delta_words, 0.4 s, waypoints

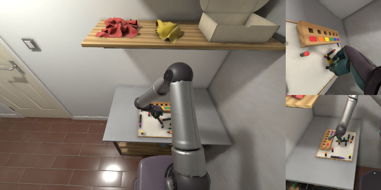R 111 768 444, 20 94 -29, 82 0 58, 4, tips 15 33 124, 15 61 125, 7 44 66, -10 42 59, -22 40 54. Base. Camera 868, 0 76 65, 100 0 0

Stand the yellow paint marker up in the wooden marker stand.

R right 20 up 23 away 50 tipaway 21 cw 24 tipleft 9 close 4t500504499i500497499m500500500r500500500l500500500 B500500500
